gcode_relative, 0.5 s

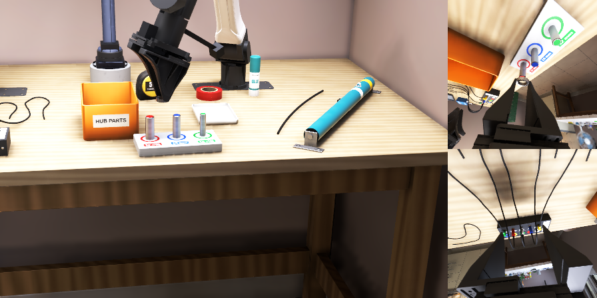R 336 -313 118, 38 10 -92, -11 99 6, 75. L 453 84 105, 15 -39 -91, 93 36 0, 24. Camera 1788 -67 512, -91 18 -36, 19 98 3

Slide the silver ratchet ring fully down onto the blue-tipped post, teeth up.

T2 G91 G1 X10.5 Y23.6 Z-12.4 A0.1 B0.2 C3.3 S13.7
